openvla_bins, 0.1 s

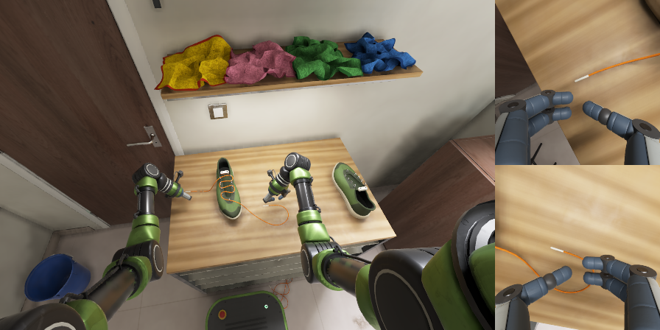R 128 153 943, 0 57 82, 86 -42 29, 13, tips 0 -16 129, 12 15 131, -12 14 131. L -312 139 984, 3 32 95, 90 41 -16, 13, tips 0 15 129, 12 -14 131, -12 -15 131. Base. Camera 1787, 0 -60 -80

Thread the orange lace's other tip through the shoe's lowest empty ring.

128 128 128 128 128 128 27 128 128 128 128 128 128 128 128 128 145 137 115 145 145 104 26 128 128 128 128 128 128 128 128 128 128 128 128
